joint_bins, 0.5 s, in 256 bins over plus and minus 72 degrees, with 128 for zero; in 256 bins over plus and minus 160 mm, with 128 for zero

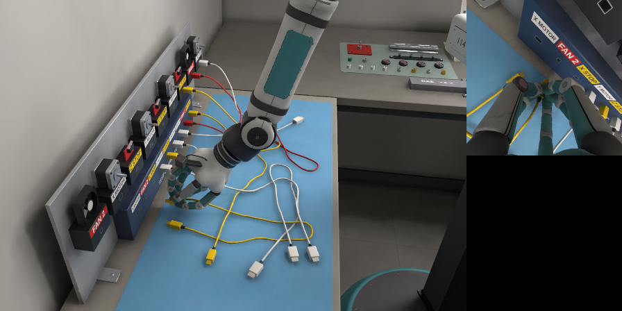R joints 1 69 92 14 -25 101, 751 -33 45, 69 -11 -72, -37 -90 -21, 5, tips 0 -8 142, 8 -2 142, 5 8 142, -3 14 144, -11 -9 144. Torso joints 896. Camera 723 708 688, -10 -80 -59, -99 14 -1

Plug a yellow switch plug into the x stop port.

135 110 146 124 125 131 7 128 128 128 128 128 128 128 128 128 128 128 128 128 128 128 128
